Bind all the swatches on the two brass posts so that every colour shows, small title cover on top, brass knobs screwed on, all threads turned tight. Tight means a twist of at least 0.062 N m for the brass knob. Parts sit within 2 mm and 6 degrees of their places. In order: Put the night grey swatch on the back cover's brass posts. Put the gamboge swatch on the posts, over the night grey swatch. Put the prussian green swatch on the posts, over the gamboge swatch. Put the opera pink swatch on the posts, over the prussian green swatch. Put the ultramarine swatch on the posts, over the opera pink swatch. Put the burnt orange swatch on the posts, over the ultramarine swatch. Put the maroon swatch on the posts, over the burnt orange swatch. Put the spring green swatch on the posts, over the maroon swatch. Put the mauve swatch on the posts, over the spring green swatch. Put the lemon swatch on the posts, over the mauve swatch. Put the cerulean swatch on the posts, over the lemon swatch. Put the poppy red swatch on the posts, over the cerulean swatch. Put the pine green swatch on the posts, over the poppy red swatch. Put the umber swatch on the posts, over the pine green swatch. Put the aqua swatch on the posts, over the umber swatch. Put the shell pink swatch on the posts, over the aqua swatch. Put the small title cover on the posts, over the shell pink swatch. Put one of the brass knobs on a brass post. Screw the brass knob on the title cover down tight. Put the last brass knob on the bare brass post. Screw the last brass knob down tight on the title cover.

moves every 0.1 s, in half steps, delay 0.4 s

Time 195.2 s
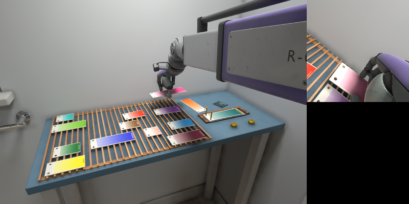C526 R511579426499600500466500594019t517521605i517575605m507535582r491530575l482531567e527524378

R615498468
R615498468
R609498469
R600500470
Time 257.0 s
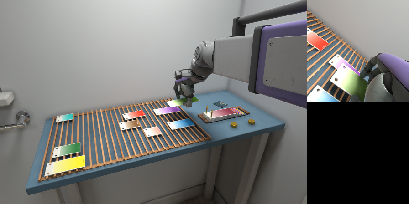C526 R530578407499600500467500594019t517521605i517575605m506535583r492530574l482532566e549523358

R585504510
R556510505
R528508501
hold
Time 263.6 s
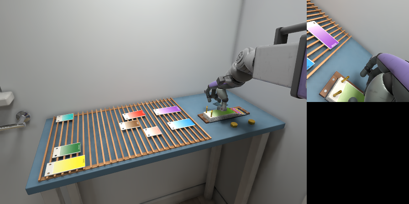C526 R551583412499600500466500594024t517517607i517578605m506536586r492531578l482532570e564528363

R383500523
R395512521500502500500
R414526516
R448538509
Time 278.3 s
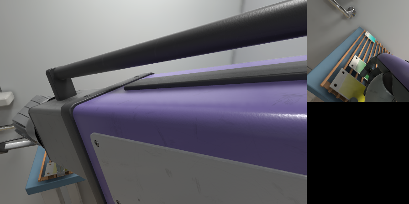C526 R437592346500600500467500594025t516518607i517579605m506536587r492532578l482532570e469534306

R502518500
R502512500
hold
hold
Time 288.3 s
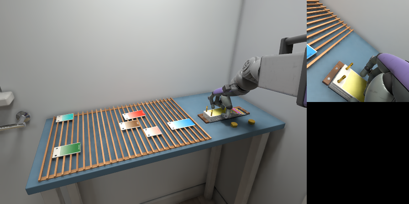C526 R559591410496600498466500594025t516517607i517579605m506536586r491532578l482533570e572535361

R418472468
R403484463503502496500
R395496460
R396502458502500498500
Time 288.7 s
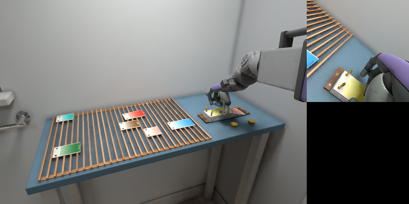C526 R554585407497600498466500594025t516517607i517579605m506536586r491532578l482532570e567529359

R407516464500500498500
R424530471500500498500
R452538482
R477536490
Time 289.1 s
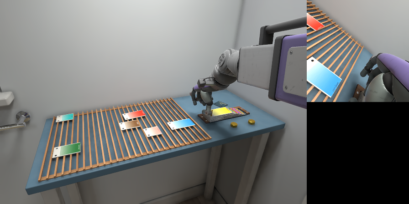C526 R537583401499600500467500595025t516517607i517579605m506536586r491532578l482532570e554527353

R494522497
hold
hold
hold
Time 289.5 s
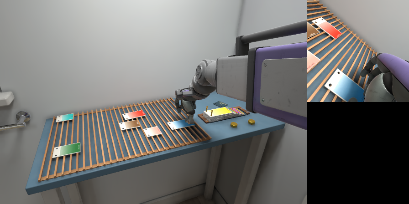C526 R523590396500600500467500595025t516517607i517579605m506536586r491532578l482532570e540533347

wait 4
R502508498
R502516498500502500500
R502522500
R502520500
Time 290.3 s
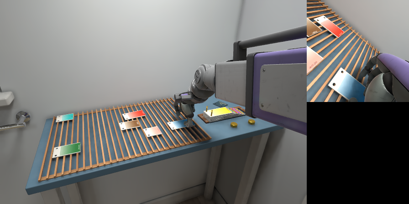C526 R523591396500600500467500595025t516517607i517579605m506536586r491532578l482532570e540534347

hold
R502504498
hold
hold
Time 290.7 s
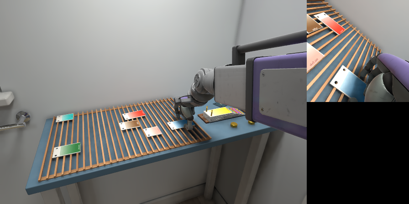C526 R523595396500600500468500595025t516517607i517579605m506536586r491532578l482532570e540536347

Rt500503499i500497500
Rt500504498i500495500
Rt500504498i500495500
Ri500498500
Rt500501500m500500499r500499498l501500500
Rm500499498r500499497l501500499
Rm500499497r500499496l501499498
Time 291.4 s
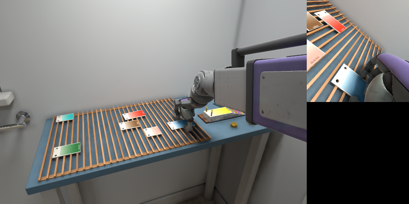C526 R524596396500600500468500595021t516520606i517576605m506536586r491532578l482532570e540538348

Ri500498500m500499497
hold
hold
R500498498
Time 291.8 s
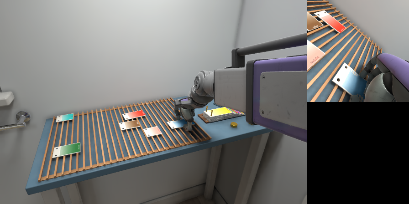C526 R524596396500600500468500595019t516521605i517575605m507535585r491531577l482532569e540538348

R500494498
R502480500
R506462501
R521440508
R540424515
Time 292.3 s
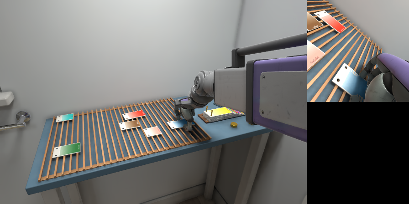C526 R524596396500600500468500595019t516521605i517575605m507535583r491531575l482531567e540538348

R569432526
R594448534500498500500
R611472541
R613488541
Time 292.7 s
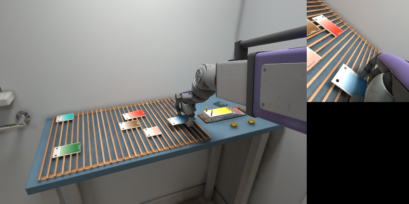C526 R526587397500600500468500595019t516521605i517575605m507535583r491531575l482531567e543529348

R607496540
R600500535
R577504527
R552510517
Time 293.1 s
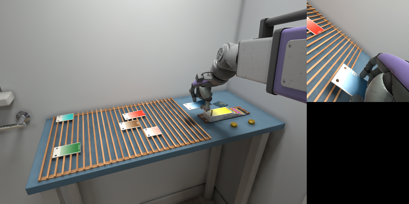C526 R544579404500600500467500594019t516521605i517575605m507535583r491531575l482531567e559524355

R523508508
hold
hold
R500498498500498500500
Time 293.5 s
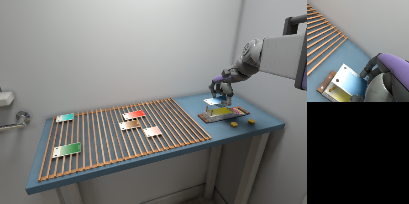C526 R561579411499600500467500594019t516521605i517575605m507535583r491531575l482531567e572524361

hold
hold
hold
R494504497
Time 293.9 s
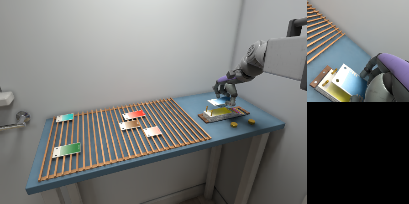C526 R563580411500600500467500594019t516521605i517575605m507535583r491531575l482531567e573525362

R491510494
R487514494
R489514494500502500500
R493512495
R496510497
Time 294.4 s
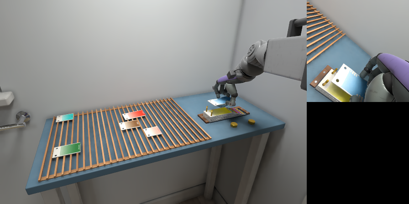C526 R562581411500600500467500594019t516521605i517575605m507535583r491531575l482531567e573526362

R500508498
R500508498
R502508498
R500508500
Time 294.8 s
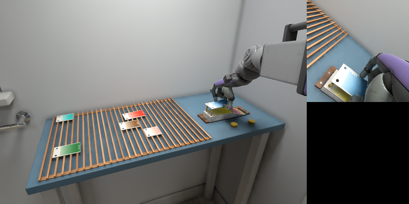C526 R561583410500600500467500594019t516521605i517575605m507535583r491531575l482531567e571528361

R500506500
R500502498
hold
hold
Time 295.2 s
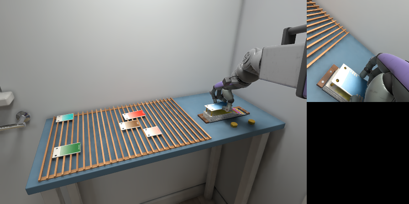C526 R560586410500600500467500595019t516521605i517575605m507535583r491531575l482531567e571530361

hold
R502500500r500499498l501500500
R502504500
R500506498
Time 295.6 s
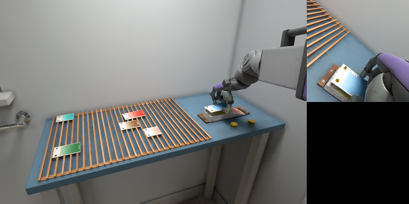C526 R560586410500600500467500595019t516521605i517575605m507535583r491531575l482531567e571530361

R500508498t500502499
R500508498
R500508500
R500508498t500501500
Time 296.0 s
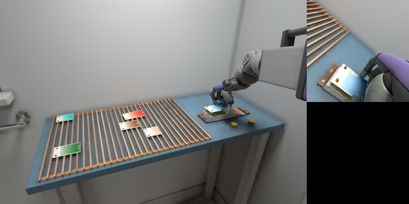C526 R561587410500600500467500595019t516521605i517575605m507535583r491530575l482531567e571531361

R500508498i500498499
R500508498
R500508500
hold
